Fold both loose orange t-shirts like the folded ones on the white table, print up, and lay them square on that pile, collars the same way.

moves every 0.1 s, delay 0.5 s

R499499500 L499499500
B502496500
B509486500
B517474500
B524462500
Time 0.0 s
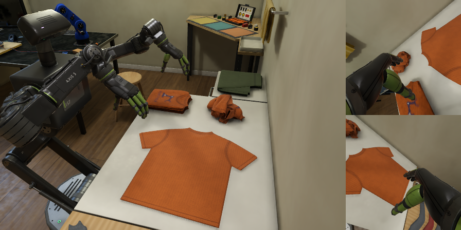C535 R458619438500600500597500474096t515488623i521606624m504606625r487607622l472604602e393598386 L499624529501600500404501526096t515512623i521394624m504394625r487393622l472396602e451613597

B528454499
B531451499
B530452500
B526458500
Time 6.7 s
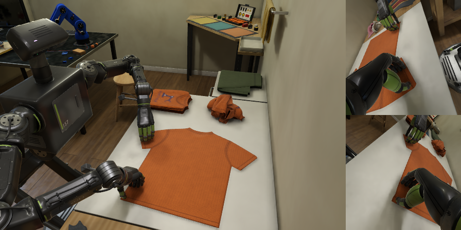C535 R454687406500600501533499594042t515518624i521574626m504575625r488576622l472578609e389636337 L461688486500600500488500599041t515481625i521425625m504424625r488424622l472422609e438636582

hold
Rm499502501
Rt501502500 Li500499501
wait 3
R500503501t501502500i500501500m500501500r500494500l500494500 L500501499t500499500i500502500r500506500l500506500
R500501502t501514498i500494499m500497500 Lt501490498i500507498m500503499r500507500l500507500
R500501502t503529492i500486497m501493498 L500501498t502475494i500514497m500507499
R500501502t505541484i500478494m501488497r500497500l500498500 L500501498t503463486i500520494m500510497r500503500l500503500
R500501502t504534484i499479494m500487497r500496500l500496500 L500500498t504464484i499520494m500512497r500503500l500503500
R500500502t502519491i499485496m500489498r500494500l500494500 L499500498t503477489i499515495m500511497r500506500l500505500
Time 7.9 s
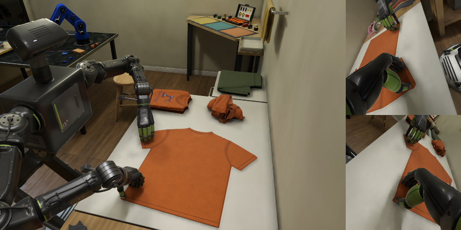C535 R454687406501600500533500594042t514518624i521575625m504575625r488576622l472578609e389636337 L461688486500600499488501599041t515481625i521425626m504425625r488424622l472422609e438636582

R500499502t501511496m500493499r500494500l500493500 L499499497t502486494r500506500l500506500
R500499502t501509497m500494500r500494500l500494500 Li500516495m501505500r500506500l500506500
R500500503t501508498i500486496r500494500l500494500 L500500498t502489495m501505500r500505500l500505500
R500500503t501506498m500495500r500494500l500495500 L500500498t503487494i500518494m500506499r500504500l500504500
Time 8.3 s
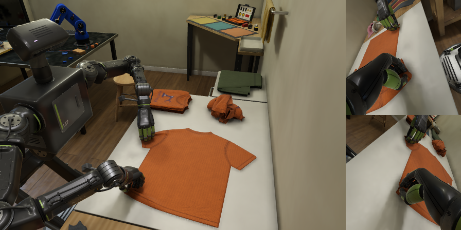C535 R454687407500600500533500594000t518549615i521561622m505566623r488569622l472572609e390636337 L461688485500600500488500599002t517454617i521440622m504433623r488431622l472429609e439636582

R500500503t500506498r500495500l501495500 L500500497r500504500l500504500
R500501502t501510496i500484495m500495499r500496500 L500500497t502483491i498520493m500507498r500503500
R500501502t502519488i500479491m501492496l500497500 Lt503479488i498522491m501507497r500503500l500503500
R500500502t504521487i499481492m501492497r500497500l500497500 L499500498t503478487i498523490m501507497
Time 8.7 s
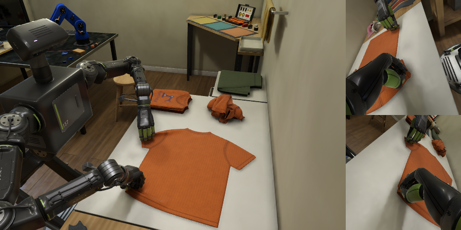C535 R454687407500600500533500594000t517552616i520561624m504559623r488562622l472564609e390636337 L461688484500600500488500599000t516450617i521439624m504439623r488438622l472436609e440637581

R500500502t504521486 L499501498t503477487i498524490m501507498r500502500l500502500
Rt499485509i496503503m499501503r500495500l500495500 Lm500507498r500503500l500502500
Rt498481512i497506505m499501504r500495500l500495500 Lt503479487i492520491m500508497l500503500
Ri497504504m499500503r500495500l500495500 Lt504478487i494522490m500509497r500503500
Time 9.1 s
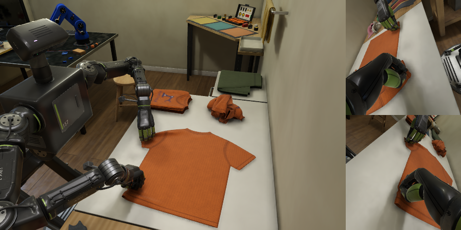C535 R455687409500600500533500594000t516552618i521555624m504555623r488556622l473558609e391637338 L461688483500600500488500599000t516451618i521440625m504443623r488443622l472441609e441638580

Rt500486508i498498501m500498501r500496500l500496500 Lt505478486i496524489l500502500
Rt501489506i499496499m500496500
Rt501489506i499495499 Lt506477485i497526488m501510496r500502500l500502500
Rt501490505
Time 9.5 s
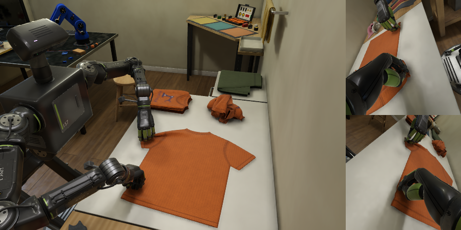C535 R455687409500600500533500594000t515558617i523550624m504551624r488551622l472553609e392637338 L461688482500600500488500599000t515447617i523443625m504444623r488446622l472444609e441638579

Rt502493503i498494498m501497499
R500499500t504508495i497485494m502492496 L500500500500500500500t506475484m502510495r500501500l501501500
Rt506522484i496476488m502488493 Li497526487
R500500500t506526481i495474487m502486492 Lm502511495r500501500l500501500
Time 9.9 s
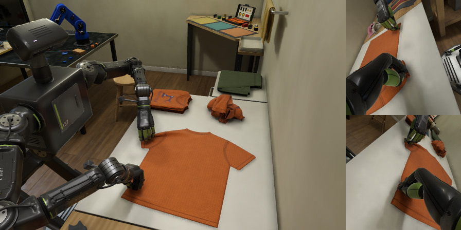C535 R455686409500600500533500594000t514557619i523552626m503549626r488547622l472549609e392637338 L461688482500600499488501599000t515447618i523443626m503444624r488448622l472446609e441638579

Rt506525482i495475487 Li497527487
hold
Ll500501500
Rt507523483 Lr500501500
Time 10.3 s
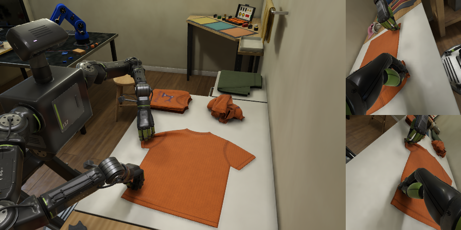C535 R455686409500600500533500594000t515558619i523551626m504549626r488547622l472549609e392637338 L461687482500600499489501599000t514447618i522443626m503445624r488449622l472447609e441638579

Lt506475483
hold
hold
Lm501512494
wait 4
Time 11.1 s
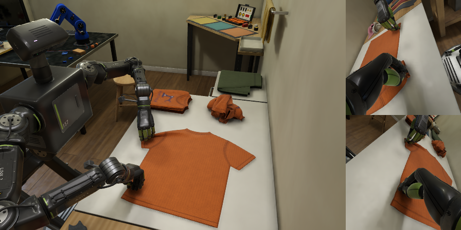C535 R455686409500600500533500594000t513559618i522549625m503548625r488547622l472549609e392637338 L461687482500600499489501599000t514447619i522443626m503445625r488451622l472449609e441638579

hold
R499496500t506518487i497481490m502491494r499503500l500503500
R499492500t503495500i499498498m500506499r499511501l498512502
R499492498502500499500t502468507i500520502m500523501r499523502l499523501
R499494497504500498500t502461507i500526501m500525501r500523500l500524500
R499496496t502462508i500523501m500524502r501515499
R499497497t502468506i499521501m501514501r501509498l501509499
R499499497501500500500m501506500r501506499l501505499
R499499497
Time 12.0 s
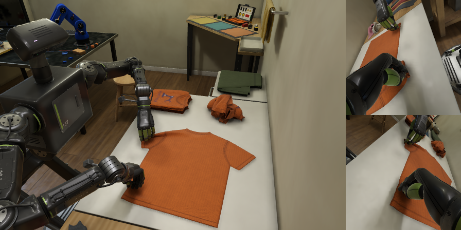C535 R455685409500600500533500594000t514558617i522549625m503550624r487554622l471556611e392636338 L461687482500600499489501599000t514447619i522443626m503445625r488451622l472449609e441638579

R499499497t500498500
R499499497
R499500497
R499501497
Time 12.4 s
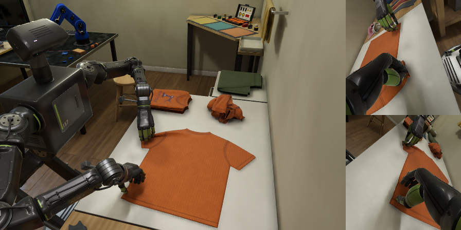C535 R455683408502600504533496594041t515520624i521575625m504576626r488574622l472577610e389636337 L461687482500600499489501599000t514447619i522443626m503445625r488451622l472449609e441638579

R500501498
R500501499
R500502500
R499504500
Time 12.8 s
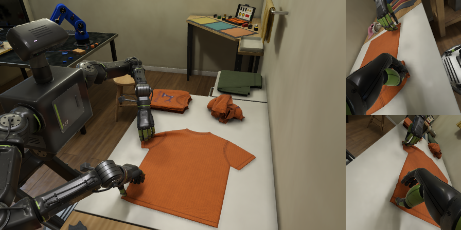C535 R454683406502600505533495594046t515517625i521577625m504577626r488577621l472580609e388636336 L461687482500600499489501599000t514447619i522443626m503445625r488451622l472449609e441638579

R499505501
R499506500
R499506500
R499506500
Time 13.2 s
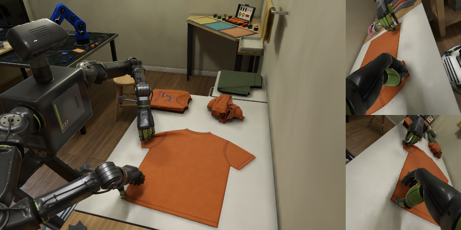C535 R454684406502600505533495594046t515517625i521577625m504577626r488577621l472580609e388636336 L461687482500600499489501599000t514447619i522443626m503445625r488451622l472449609e441638579

hold
Rt500501500m500499500r500495500l500495500
Rt501510499i500495499m500497499r500494500l500494500
R500506501t501518497i500491499m500495499
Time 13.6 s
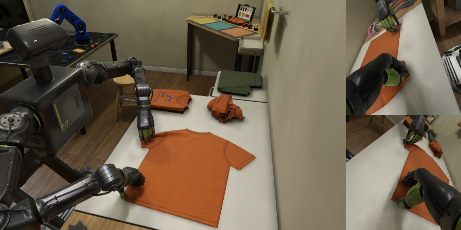C535 R454686406502600505533495594046t515517624i521577625m504577626r488578621l472580609e388637337 L461687482500600499489501599000t514447619i522443626m503445625r488451622l472449609e441638579

Rt502525495i500488498m500494498 Li497528487
Rt502526494i500488498m500493499r500498500l500497500
Rt502518495i500490498m500493499r500496500l500495500
Rt500503500i500495500m500494500r500494500l500494500 Lt506474483m502512494
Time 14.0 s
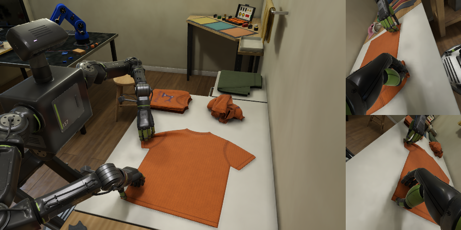C535 R454686406502600504533496594045t515517624i521577625m504577626r488575622l472577609e388637337 L461687482500600499488501599000t514447618i522442626m503445625r488451622l472449609e441638579

Rt499495503i500499501r500493500l501494500 Ll500501500
R498502499t499491504i500500501m500498501l501495500 Li496528486
Rt499492503i500501501m500498501r500496500l500496500 Lr500501500
Rt500494502m500499501l500498500
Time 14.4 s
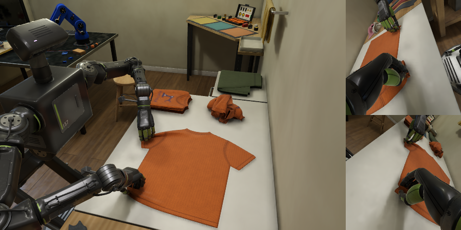C535 R455687406502600504533495594010t517542619i521564623m504570624r488571621l472572609e388637337 L461687482500600499488501599000t515447619i523443627m503445625r488451622l472449609e441638579

R499503500t499491502i500504501m500501501r499502500l500503500
Rt499487503i500507501m500503501r499507500l500507500
Rt499486503i500508501m500504501r500508500l500508500
Rt499486503i500507501m500505501
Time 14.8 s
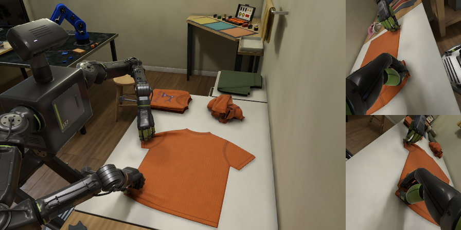C535 R455687406502600505533494594010t516539621i521562624m504566624r488563621l473565609e388637337 L461687482500600499488501599000t515447619i523443627m503445626r488451622l472450609e441638579

Rt500485502
Rt500485502i500503500m500503500 Lm501513493
Rt500485502i500502500
Rt500498501i500499500m500499500r500494500l500494500
Rt501510498i500493499m500496499
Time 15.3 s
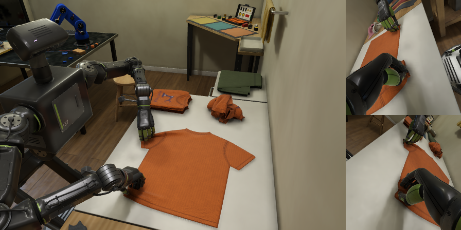C535 R455687407502600505533494594020t515533623i521568625m504568625r487569622l472571609e388637337 L461687482500600499488501599000t515447619i523442627m503445626r488452622l472450609e441638579

Rt502522494i500486497m500492498
Rt503529489i500483495m500491497 Li496529486
R499503501t504528487i499484495m500491497r500499500l500499500
R499502501t502515493i499489497r500497500l500497500
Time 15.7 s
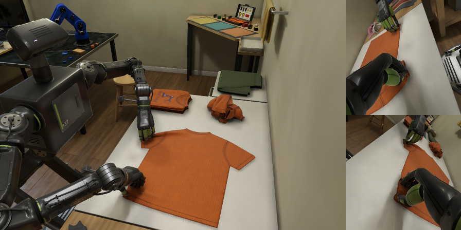C535 R455687407502600505533495594029t515528623i521571625m504571625r488570622l472572609e388637337 L461687482500600499488501599000t515447619i523442627m502446625r488452622l472450609e441638579

Rm500495500
Rt502513494r500496500l500496500
R500502501t502513494m500496499r500497500l500497500
Rt502512495i500489497m501496499r500497500l500497500
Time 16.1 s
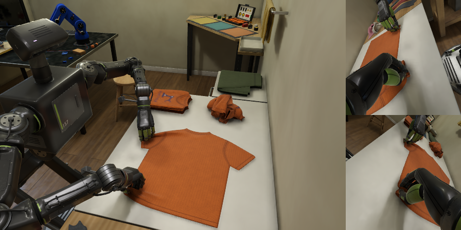C535 R455687406502600505533495594000t517546618i521560623m504563623r488564621l472567609e388637337 L461687482500600499489501599000t515447619i523442627m502447625r488452622l472450609e441638579

Rt501510496i500490497r500498500
Rt501508498i500492498m500497500
R499503501t500506498i500493498m500498500r500499500l500499500
Rt500504499i500494498r500499500l500499500
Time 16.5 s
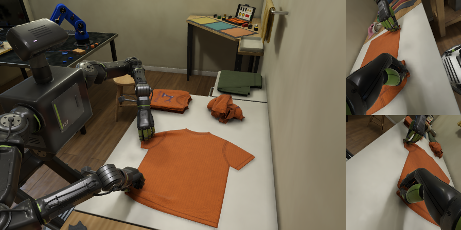C535 R455687407502600505533495594000t516546619i520560624m504560623r488561622l472563609e388637337 L461687482500600499488501599000t515447619i523442627m502447625r488452622l472450609e441638579

Rt500501500i500495499m500499500r500498500l500498500
Rt500498501i500497499
Rt499497502i500498500m500500501
Rt499496502i500499500m500501501
Rt500495502i500501501
Rr500499500l500499500 Lt505474483
Rt500495502
hold
Rt499495502
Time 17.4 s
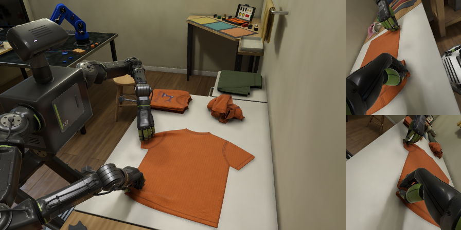C535 R455687407502600505533494594001t516543622i521559624m504558624r488556622l472558609e388638337 L461687482500600499488501599000t515446619i523442627m502447625r488452622l472450609e441638579

Lt505474482
hold
Li496531485
Rt500496501i500501500 Lt505477485i496529487m503510495
R499503499t500502499i500498499m500499500 Lt504482489i497526489m502508496
Rt501509497i500494498m500497499 Lt503485491i497524490m502507496
Rt501513495i500492498m500496499 Lt502487493i497522491m501507496r500501500l500501500
R499502500 Lt502489495i499522492m501506497
Ri499492497r500499500l500499500 Lt502490495i500521492
R499502500i499491497m500496499 Lt501491496
R499501500t502512495 Li495518493
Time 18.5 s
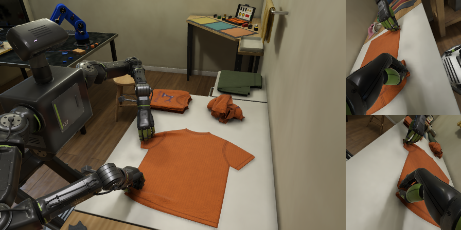C535 R455687407502600505533495594001t516542622i521559624m504559624r488556622l472557609e388638337 L461687482500600499488501599000t516446619i522441628m504447625r488452622l472450609e441638579

R499500500 L500500501t501491496
R499499500r500499500 L500498501m501504498
R499497500l501499500 L500496500t501492496
R500495500t502513495 L500493500
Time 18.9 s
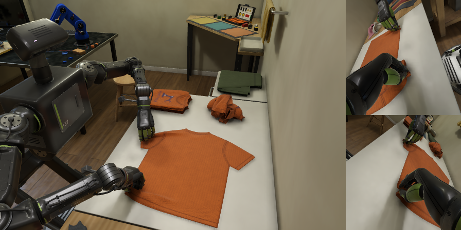C535 R455687407502600505533495594000t516544622i521558625m504558624r488555622l472557609e388638337 L461687482500600499488501599000t518447620i525442627m503448625r488453622l472451609e441638579

R501493500 L500490500
R501492500 L501487500
R500492499i499490497r500499500 L502485499
R501492499m500496499 L503484499
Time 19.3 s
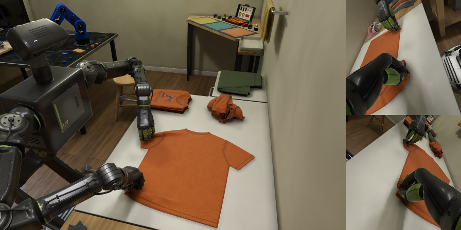C535 R455687407502600505533495594000t515544622i521558625m504557625r488554622l472556609e389637337 L461687482500600499488501599000t517447620i523442627m503448625r488453622l472451609e441638580

R501491499m500496498 L504483498
R502491500t502514494m500495498l500499500 L505482498
R501491500 L505483498
L503489499
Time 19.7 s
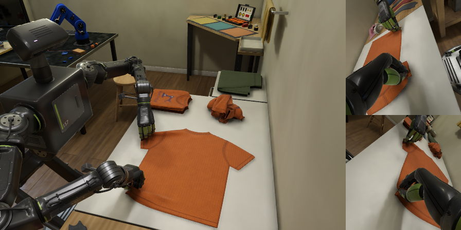C535 R455684407502600505533495594000t515544622i521558625m504557625r488554622l473555609e389637337 L462683482500600499488501599000t517448620i523442627m504448625r488453622l472451609e442637579

L501495500
R499499500
hold
hold
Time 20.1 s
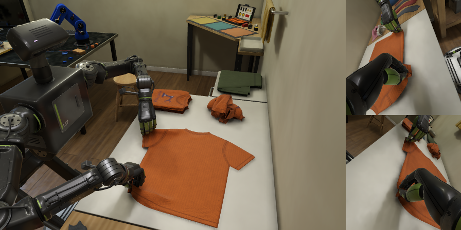C535 R456681407502600505533495594000t515544622i520558625m504556625r488553622l473555609e389636337 L464676482500600499488501599000t517447620i523442627m504448625r488453622l472451609e443635578

hold
hold
L499500501
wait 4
R500497500 L502495499
R501495499499500500500 L505490499500501500500
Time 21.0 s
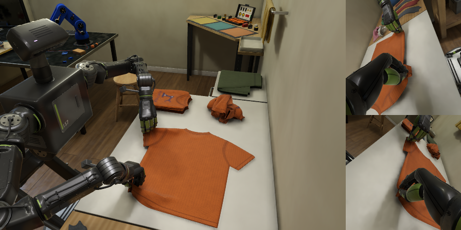C535 R456680406502600505533495594000t515544622i520558625m503556625r488553622l473555609e390635337 L465674482500600499488501599000t517447620i523442627m504448625r488453622l472451609e444635578

R503494499 L510485499
R504493499499500500500 L513482499500501500500
R505492498499500501500 L517481498501502500500
R506491497498500501500 L519482497501502500500
R507493497 L521485496500503500500
R508494497 L522487496500504500500
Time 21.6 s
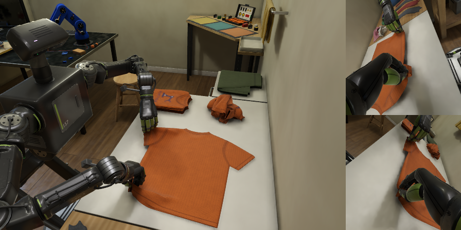C535 R456679406502600504533496594000t515544622i520558625m503556625r488553622l473555609e390635337 L466672481500600499489501599000t517447620i523442627m504448625r488453622l472451609e445635577

R509495496499499500500 L523488496500504499500
R509496496e509494503 L525489495500504499500
R510497496e508496503 L526491495500504500500
R510497496499500500500 L526493495500504500500
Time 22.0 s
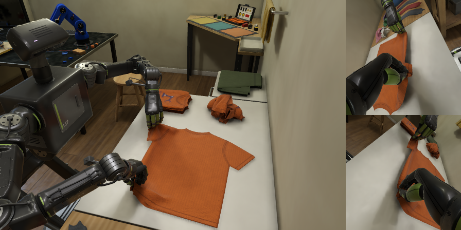C535 R459676405501600502533498594000t515544622i520558625m503556625r488553622l473555609e393634338 L474664480500600500492500600000t517447620i523442627m504448625r488453622l472451609e451634572

R509499496 L525497494500505499500
R510499496 L524500494500505499500
R510500496 L525503494500504499500
R510501497 L525506493500503500500e512499481
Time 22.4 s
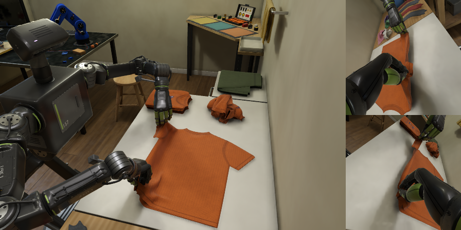C535 R463674404500600501532499595000t515544622i520558625m503556625r488553622l473555609e396633339 L484660478500600500497500600000t517448620i523442627m504448625r488453622l472451609e455633567

R510502496 L524509493500504500500
R510503496 L524510494500504499500
R509503497 L522511494500504499500
R508504497 L521511494500504499500
